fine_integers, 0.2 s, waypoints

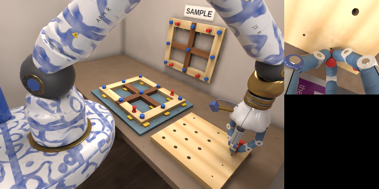R 426 -335 909, 0 0 -100, 100 -1 0, 6, tips 0 -11 146, 8 5 146, -11 6 146. Base. Camera -27 -411 1276, 59 63 -51, 75 -65 6
42579,-33519,90934,-22241,-22120,13,630,0,-1079,14613,832,499,14615,-1130,635,14594,0,0,0

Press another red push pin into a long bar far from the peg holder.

43009,-31498,93533,-22239,-22111,13,0,0,329,13879,-985,-565,13340,675,-427,13402,-3,12,1
